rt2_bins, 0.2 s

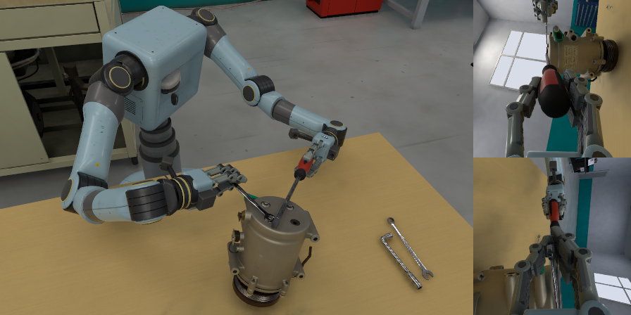R 564 -383 224, 36 88 -30, 16 26 95, 0. L 663 -203 163, -6 -98 21, -5 -20 -98, 30. Camera 851 -938 824, -35 67 -65, 88 47 1

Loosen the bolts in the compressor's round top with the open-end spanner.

0 126 125 130 130 129 132 255 128 129 128 128 128 128 253
